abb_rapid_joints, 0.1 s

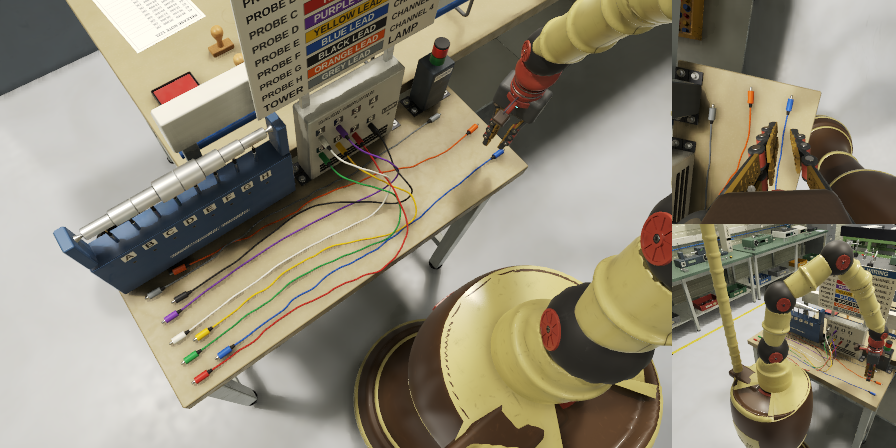R joints 39 10 38 102 -3 27 39, 408 -312 110, 2 -5 -100, -97 -26 0, 19. Torso joints 255. Camera 146 345 986, 32 -25 -92, -58 -81 2
MoveAbsJ [38.8,9.9,37.8,102.4,-3.4,27.3,39.4], vmax, fine, tool0;
g_MoveTo 19.2;
Set_torso [255.0];

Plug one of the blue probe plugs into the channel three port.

MoveAbsJ [40.7,13.5,38.9,99.4,-5.4,25.5,48.9], vmax, fine, tool0;
